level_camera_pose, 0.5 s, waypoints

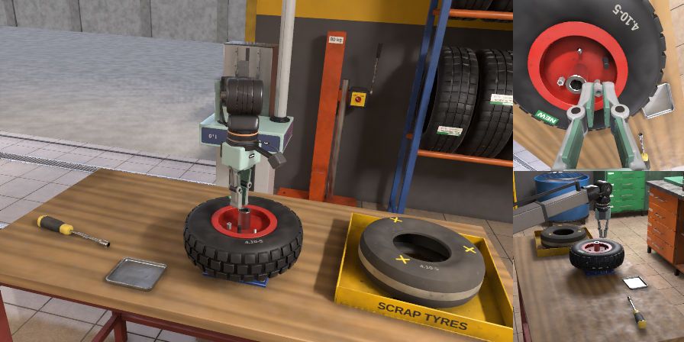R -16 397 775, -1 100 0, -59 -1 -80, 9. Base. Camera 586, 2 39 92, 100 -5 0
R496599444499600500441499420009 B500500500

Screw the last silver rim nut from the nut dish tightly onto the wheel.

R506610445500600500432500427000
